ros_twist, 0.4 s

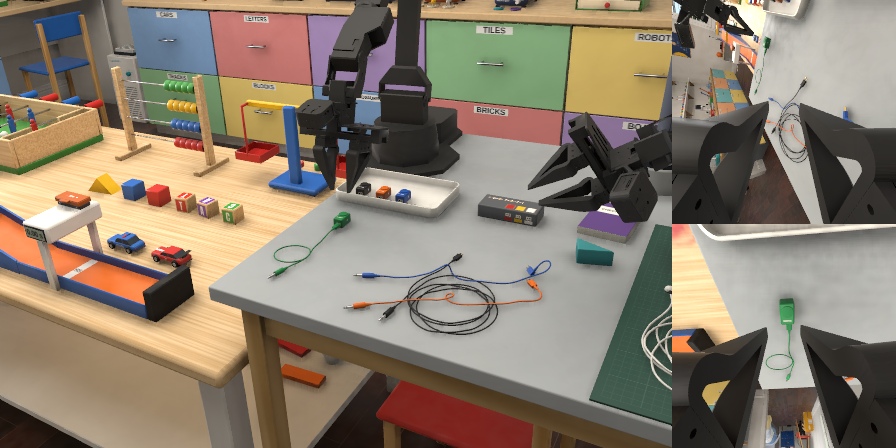R 357 -445 829, 26 1 -96, 0 100 1, 30. L 379 -108 883, 12 -84 -53, -29 48 -83, 28. Camera 1213 101 1275, -75 -49 -45, -52 85 -6

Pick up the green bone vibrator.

right_twist: {linear: {x: 0.010, y: 0.001, z: -0.018}, angular: {x: 0.01, y: -0.03, z: 0.00}}
right_gripper: {position: 0.043}
left_twist: {linear: {x: 0.000, y: 0.000, z: 0.000}, angular: {x: 0.00, y: 0.00, z: 0.00}}
left_gripper: {position: 0.027}
